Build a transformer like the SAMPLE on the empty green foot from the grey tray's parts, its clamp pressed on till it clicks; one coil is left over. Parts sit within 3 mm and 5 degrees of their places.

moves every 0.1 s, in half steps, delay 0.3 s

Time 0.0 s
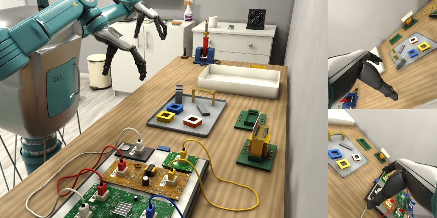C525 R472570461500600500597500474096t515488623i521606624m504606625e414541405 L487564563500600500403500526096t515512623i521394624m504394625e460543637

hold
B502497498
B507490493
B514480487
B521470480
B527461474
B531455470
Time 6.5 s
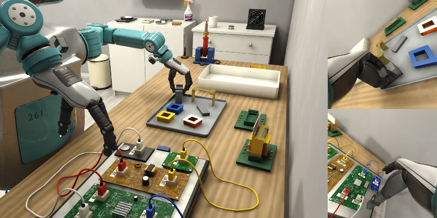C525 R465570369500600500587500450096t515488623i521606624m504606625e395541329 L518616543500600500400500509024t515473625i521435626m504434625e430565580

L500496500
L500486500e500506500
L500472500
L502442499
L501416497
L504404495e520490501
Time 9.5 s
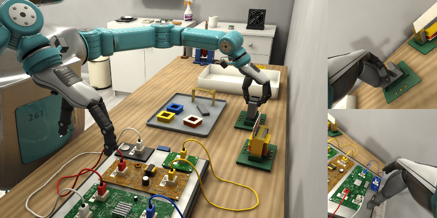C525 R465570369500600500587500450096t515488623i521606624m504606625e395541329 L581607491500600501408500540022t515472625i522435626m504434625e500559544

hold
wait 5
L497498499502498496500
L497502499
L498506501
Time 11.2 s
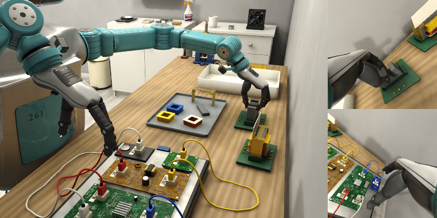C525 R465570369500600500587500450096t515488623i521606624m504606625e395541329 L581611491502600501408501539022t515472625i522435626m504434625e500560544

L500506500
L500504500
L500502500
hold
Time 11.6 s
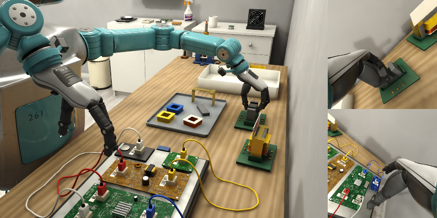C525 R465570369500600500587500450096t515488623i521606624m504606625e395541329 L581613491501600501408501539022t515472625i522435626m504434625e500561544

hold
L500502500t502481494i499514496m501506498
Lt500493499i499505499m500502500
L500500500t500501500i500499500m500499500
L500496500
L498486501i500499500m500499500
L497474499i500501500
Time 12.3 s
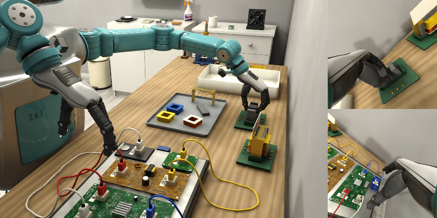C525 R464570369500600500587500450096t515488623i521606624m504606625e395541329 L581613491502600501408501539024t515473625i521435626m504434625e500561544

L487458499499502503500t500502500i500497500m500497500
L473450499498504504500t500509499i500490499m500490499
L446462497499508503500t500513500i500485499m500485500e474482536
L420482495499512503500t500516500i500483499m500483500
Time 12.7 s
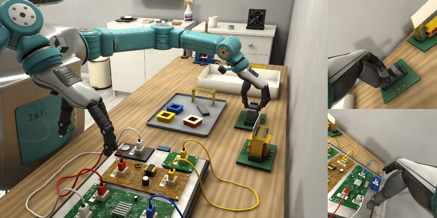C525 R465570369500600500587500450096t515488623i521606624m504606625e395541329 L580610491501600501408501540027t515474625i521433626m504432626e500561544

L403494494499516503500t500514500i500487500m500487500
L395500493500516500500m500493500
L392500492500516500500
L392500492499518503500
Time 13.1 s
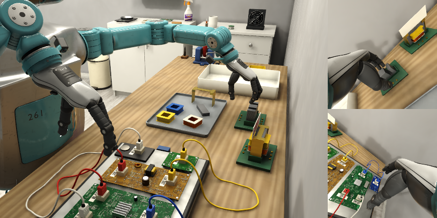C525 R464570369500600500587500450096t515488623i521606624m504606625e395541329 L567603490500600500411500546056t515488625i522417625m504416625e495558551

L395502493499518503500
L397506493499516503500
L415520494499514503500
L435534495501510502500
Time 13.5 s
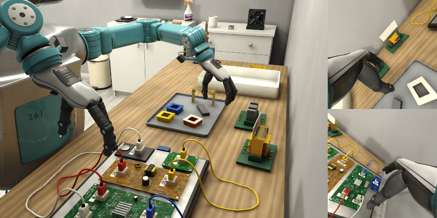C525 R464570369500600500587500450096t515488623i521606624m504606625e395541329 L544603489501600501418500557068t515495624i522412625m504412625e485558562

L463538498499506503500
L484530498
L497520499
L500512500500500500500
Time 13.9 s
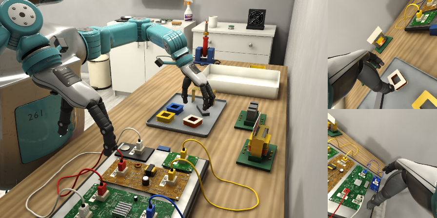C525 R464570369500600500587500450096t515488623i521606624m504606625e395541329 L529606488500600501422500563068t515495624i522412625m504412625e477558568

hold
hold
L500500500
hold
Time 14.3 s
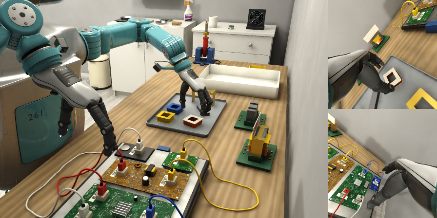C525 R464570369500600500587500450096t515488623i521606624m504606625e395541329 L527611488500600500423500564068t515495624i522412625m504412625e476558569

hold
hold
hold
L500502500
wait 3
L500508500
L501520502
L501536502
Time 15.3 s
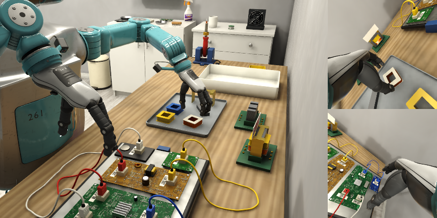C525 R464570369500600500587500450096t515488623i521606624m504606625e395541329 L527612488500600500423499564068t515495624i522412625m504412625e476558569

L501544502
L500538500499502498500
L500528500t500497500i500502500m500503500
L500514500500500500500t500491500i500508500m500508500
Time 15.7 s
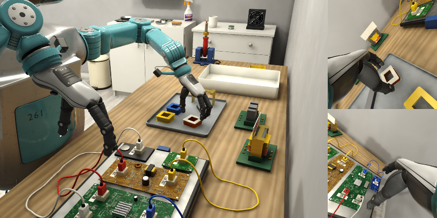C525 R464570369500600500587500450096t515488623i521606624m504606625e395541329 L527616488500600501423499564068t515495624i522412625m504412625e477559568

L500508500t500488500i500512500m500512500
Lt500488500i500512500m500512500
L500502500t500497500i500501500m500501500
L500502500t501491499i499504499m500501499
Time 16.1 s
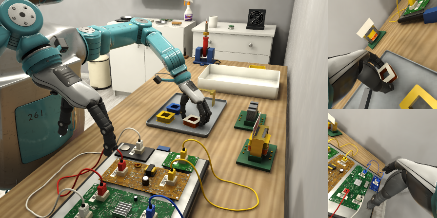C525 R464570369500600500587500450096t515488623i521606624m504606625e395541329 L527622488500600500424500565058t515490624i522416626m504417625e477559568

Lt501483498i499508499m500503499
Lt501481497i499511499m500505499
Lt501479496i500513498m500508498
L500498500i500514498
L500488500
L500470500
L500442500
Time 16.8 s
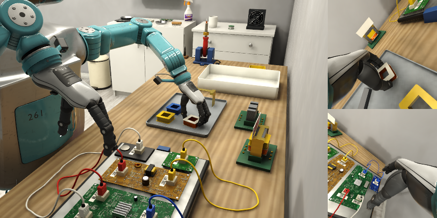C525 R464570369500600500587500450096t515488623i521606624m504606625e395541329 L527623488500600500424500564049t515485624i521421625m504421625e477559568

L504418499
L517418501500498500500
L537434502500494500500
L567460504500490500500
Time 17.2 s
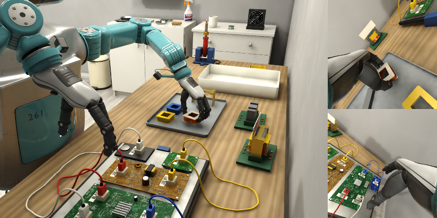C525 R465570369500600500587500450096t515488623i521606624m504606625e395541329 L527616488500600500424500564048t515485624i521421625m504421625e476559568

L593484506500486500500
L607496506500482500500e548500464
L613500507499482498500e549496458
L614498509499482498500
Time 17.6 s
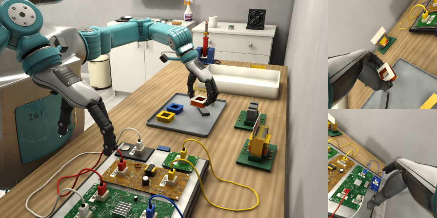C525 R464570369500600500587500450096t515488623i521606624m504606625e395541329 L535602489500600500421500561048t515485624i521421625m504421625e479558566

L613500507501482497500
L604500506501484497500
L593502506501486497500
L568504505501490497500
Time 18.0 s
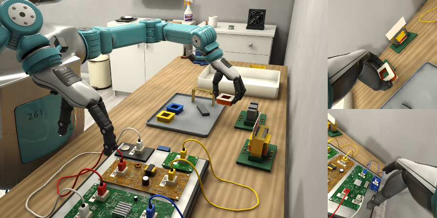C525 R464570369500600500587500450096t515488623i521606624m504606625e394541329 L558602490499600499414500551048t515485624i521421625m504421625e490557557

L545508504501492497500
L524508503
L510508501
hold
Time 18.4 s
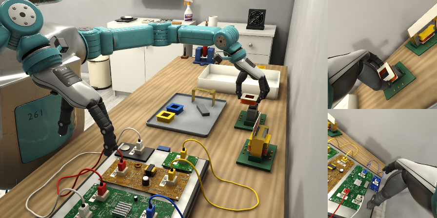C525 R465570369500600500587500450096t515488623i521606624m504606625e394541329 L576602491499600499410500543048t515485624i521421625m504421625e499558546

hold
hold
hold
L500502500
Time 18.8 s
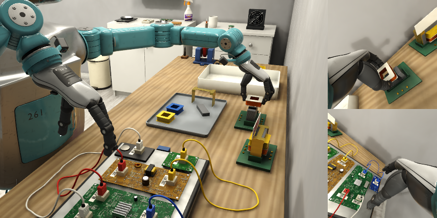C525 R465570369500600500587500450096t515488623i521606624m504606625e394541329 L581604491500600499408500540048t515485624i521421625m504421625e500559544

L501504502
L499506503501500502500
L498506501
L500508500
L500510500
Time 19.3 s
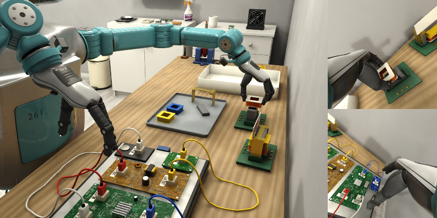C525 R465570369500600500587500450096t515488623i521606624m504606625e394541329 L581605491500600500408501540048t515485624i521421625m504421625e500559544

L500510500
L500510500
L500510500
L500510500e502496499
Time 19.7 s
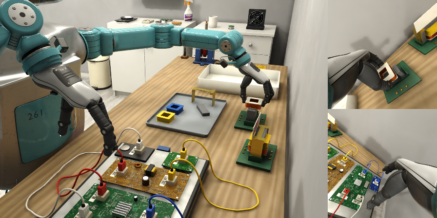C525 R465570369500600500587500450096t515488623i521606624m504606625e394541329 L581607492500600500408500540048t515485624i521421625m504421625e500560544

L500510500
L500510500
L500510500
L500510500
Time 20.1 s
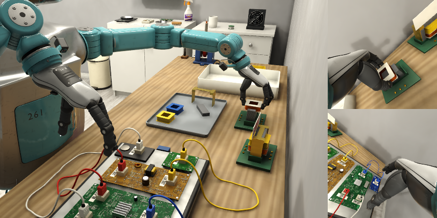C525 R465570369500600500587500450096t515488623i521606624m504606625e394541329 L581609492500600500409500540048t515485624i521421625m504421625e500560544

L500510500
L500510500
L500510500
L500510500
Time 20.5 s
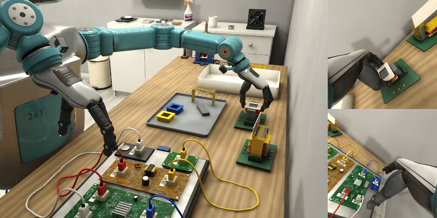C525 R465570369500600500587500450096t515488623i521606624m504606625e394541329 L581611492500600500408500540048t515485624i521421625m504421625e500560544

L500510500
L500510500
L500512500
L500512500
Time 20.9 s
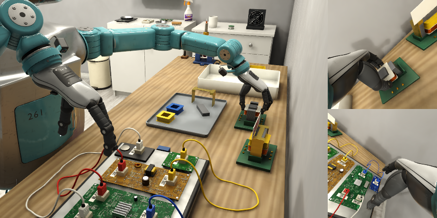C525 R465570369500600500587500450096t515488623i521606624m504606625e394541329 L581614492500600500409500540048t515485624i521421625m504421625e500561544

L500510500
L500508500
L500508500
hold
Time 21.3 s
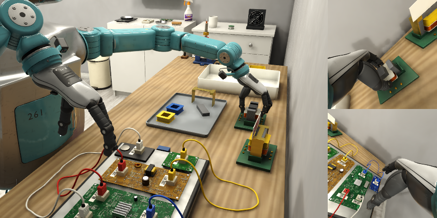C525 R465570369500600500587500450096t515488623i521606624m504606625e394541329 L581617492500600500408500540048t515485624i521421625m504421625e500562544

hold
Lt500490499i500507499m500504500
L500504500t500499500i500499500m500500501
Lt500501500m500499500
L500500500t500501500i500498500m500498500
L498490501t500501500i500498500m500498499
L498472501t500502500i500497500m500497500
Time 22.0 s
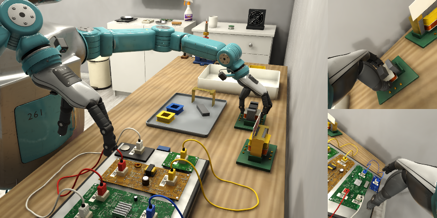C525 R464570369500600500587500450096t515488623i521606624m504606625e394541329 L581617491500600500408500540051t515486624i521421625m504421625e500562543

L497450499500502500500t500508500i500492500m500492500
L493436500500506500500
L475448502500516500500
L456466503500526500500t500499500i500502500m500502500
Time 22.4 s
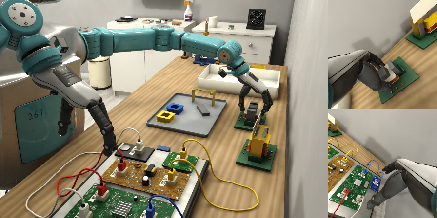C525 R464570369500600500587500450096t515488623i521606624m504606625e394541329 L581613492500600500409500540055t515488624i521418625m504418625e500561544

L438486505500538500500
L423496507500548500500
L413500507499552503500
L409500507499556503500
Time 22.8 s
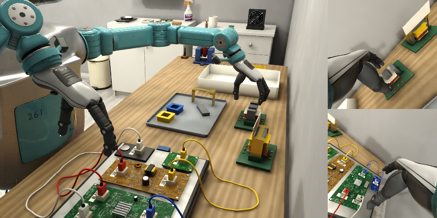C525 R464570369500600500587500450096t515488623i521606624m504606625e394541329 L576604492500600500414500550067t515495624i521412625m504412625e498559548

L408500506498558501500
L406502507499556503500
L406500507499556503500
L408502506499558503500
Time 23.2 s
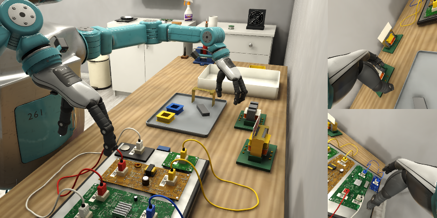C525 R464570369500600500587500450096t515488623i521606624m504606625e394541329 L556603494501600500442500582062t515492624i521415625m504415625e489559558

L409502507499558503500
L409500507501556502500
L406500507501556502500
L406500507499558503500
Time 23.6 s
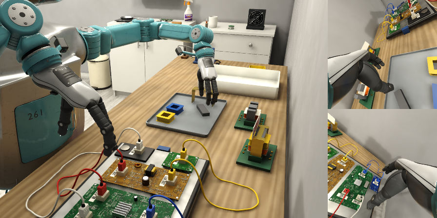C525 R464570369500600500587500450096t515488623i521606624m504606625e394541329 L536603495500600500480500598062t515492624i521415625m504415625e481558565

L411502506499556503500e483502514
L418504506499550503500e486504512
L436516504499540503500e491504508
L453530502501530502500e496500505
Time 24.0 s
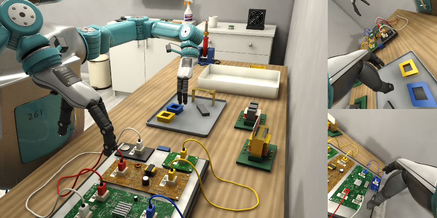C525 R464570369500600500587500450096t515488623i521606624m504606625e394541329 L516603497500600500522500598062t515492624i521415625m504415625e475557569

L472536502501518502500e499502503
L488532500
L498522501
L500512500
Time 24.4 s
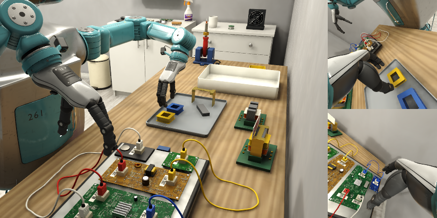C525 R464570369500600500587500450096t515488623i521606624m504606625e395541329 L504608497500600500547500588062t515492624i521415625m504415625e473557571

hold
L500502500
hold
hold
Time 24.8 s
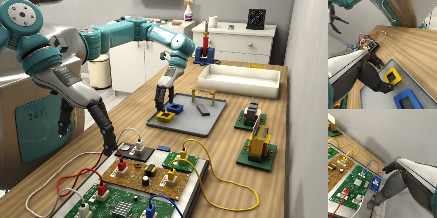C525 R464570369500600500587500450096t515488623i521606624m504606625e395541329 L503612497499600500548500588062t515492624i521415625m504415625e473557571

L500508500t500502500i500497500m500497500
L500520500
L502534499499502498500
L502544499
L499538498
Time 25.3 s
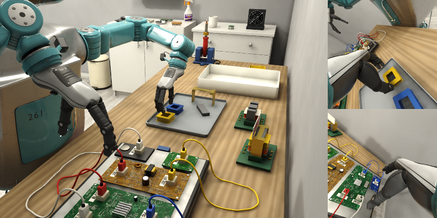C525 R464570369500600500587500450096t515488623i521606624m504606625e395541329 L503613497500600500548500588064t515493624i521414625m504414625e473558571

L499526498t500497500i500503500m500503500
L500514500t500491500i500508500m500508500
Lt500488500i500512500m500512500
L500504500t500494500i500508500m500508500
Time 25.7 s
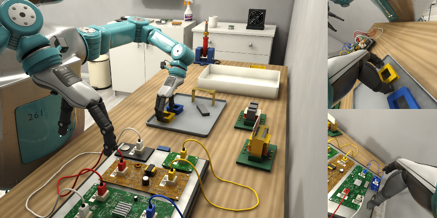C525 R465570369500600500587500450096t515488623i521606624m504606625e395541329 L503620497500600500549500587067t515494624i521412625m504412625e474558570

L500504500t501496500i500502500m501501500
Lt501489498i499505499m501501499
Lt502480497i499510499m500503499
Lt501481497m500505499
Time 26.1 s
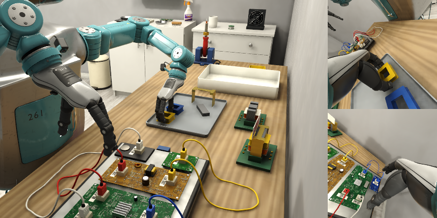C525 R464570369500600500587500450096t515488623i521606624m504606625e395541329 L503622497500600500549500587051t515487624i521421626m504421625e474558570

Lt501480497i500514498m500508499
L500498500
L500488500
L500472500
L500444500
L502420499500498500500
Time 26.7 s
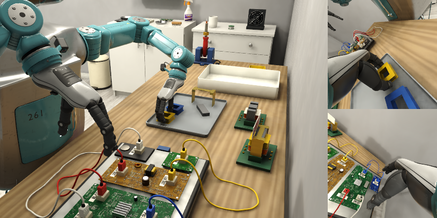C525 R465570369500600500587500450096t515488623i521606624m504606625e395541329 L503622497500600500549500587049t515485624i521421625m504421625e474558570

L511418498500494500500
L522434497501486502500
L541460497501474502500
L562484495500462500500
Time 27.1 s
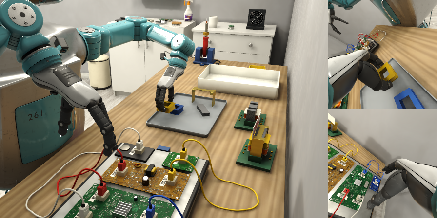C525 R464570369500600500587500450096t515488623i521606624m504606625e395541329 L503609497500600500548500588049t515485624i521421625m504421625e473557571

L578496494500452500500
L588498495500446500500
L592498494499444498500
L594500493499442498500
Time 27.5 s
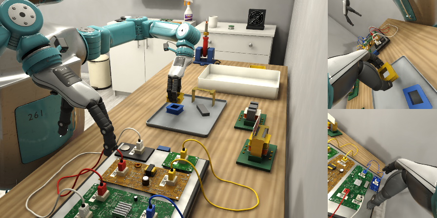C525 R464570369500600500587500450096t515488623i521606624m504606625e395541329 L514602496500600500527500596049t515485624i521421625m504421625e474557570

L594500493500442500500
L592500494502442499500
L592500494501442497500
L594500493501442497500e533498474
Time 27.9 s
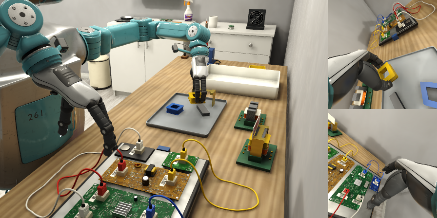C525 R464570369500600500587500450096t515488623i521606624m504606625e395541329 L533602495499600500486500599049t515485624i521421625m504421625e479558567

L594498493501442497500e537496466
L594496493501442497500e538496463
L591500493501442497500e541498456
L589500494501446497500e540498452
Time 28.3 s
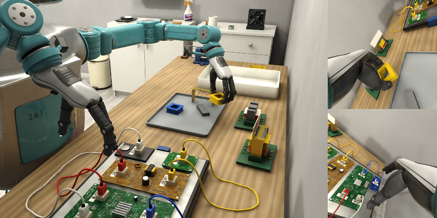C525 R465570369500600500587500450096t515488623i521606624m504606625e394541329 L553602494499600500446499584049t515485624i521421625m504421625e486558561

L574500497501454497500
L560502496501462497500
L543504496502474499500
L527506497502484499500
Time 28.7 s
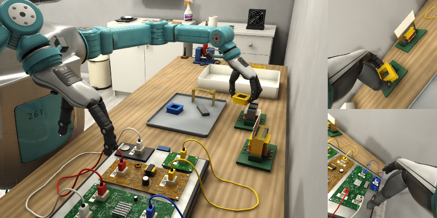C525 R465570369500600500587500450096t515488623i521606624m504606625e394541330 L572602492499600500417499556049t515485624i521421625m504421625e495558552

L513506498501490497500
L506508501
hold
hold
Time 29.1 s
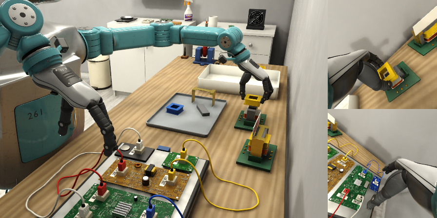C525 R465570369500600500587500450096t515488623i521606624m504606625e394541330 L580603492499600500409499541049t515485624i521421625m504421625e500558545

hold
L500500500
L502502499
L503504501
L503506501501500497500
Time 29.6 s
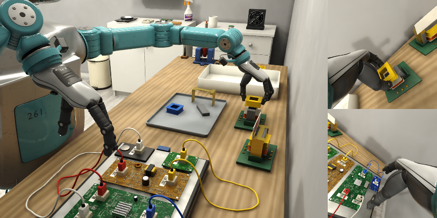C525 R465570369500600500587500450096t515488623i521606624m504606625e394541329 L581604492500600500408500540049t515485624i521421625m504421625e500559544

L500506500
L500508500
L500508500
L500510500
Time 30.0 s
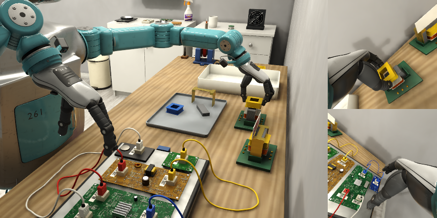C525 R465570369500600500587500450096t515488623i521606624m504606625e394541329 L581606492501600500408501540049t515485624i521421625m504421625e500559544

L500510500
L500512500
L500510500
L500508500
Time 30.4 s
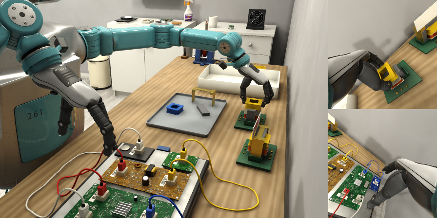C525 R464570369500600500587500450096t515488623i521606624m504606625e394541330 L581607492501600500408501540049t515485624i521422625m504421625e500559544

L500508500
L500510500t503479496
L500510500
L500510500
